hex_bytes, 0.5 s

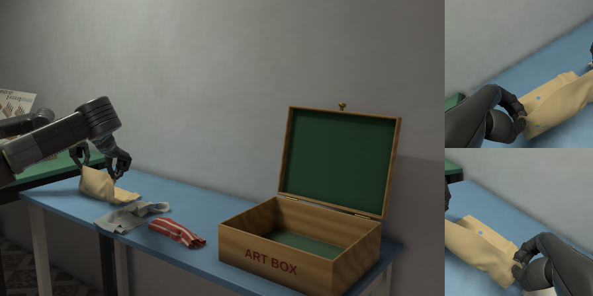R -390 502 1588, -18 98 12, 58 1 82, 0, tips 17 45 122, 23 56 125, 6 52 123, -10 43 56, -22 42 51. L -545 501 1720, 15 98 -14, -69 0 -73, 0, tips 16 -44 122, 24 -55 124, 6 -53 123, -10 -43 56, -22 -42 50. Base. Camera 615, 0 25 97, 100 1 0

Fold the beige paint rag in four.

7D696F86887B800831FFF8008008008008008008008008008008008008008008007BE68486678E8007EEFFF800800800800800800800800800800800800800800800800800800
